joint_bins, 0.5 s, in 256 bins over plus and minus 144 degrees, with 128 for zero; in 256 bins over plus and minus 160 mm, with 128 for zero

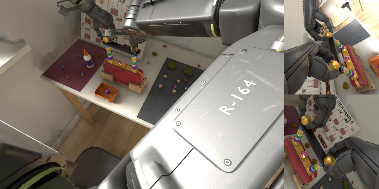R joints 113 26 -125 108 65 -42 72, 528 -33 255, -1 0 -100, 90 44 -1, 16, tips 12 25 104, 21 54 105, 5 53 104, -8 35 48, -18 34 43. L joints 101 41 -111 95 116 -44 -34, 530 91 255, 0 3 -100, -24 97 2, 17, tips 13 -26 104, 20 -56 105, 6 -54 104, -8 -33 49, -18 -33 44. Torso joints 787. Base. Camera 150 -219 644, 47 17 -87, 41 -91 4

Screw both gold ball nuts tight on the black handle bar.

128 121 129 126 132 112 150 5 128 128 128 128 128 128 128 128 128 128 128 128 128 128 128 124 122 134 116 134 110 102 6 128 128 128 128 128 128 128 128 128 127 127 126 128 127 128 128 128 128 128
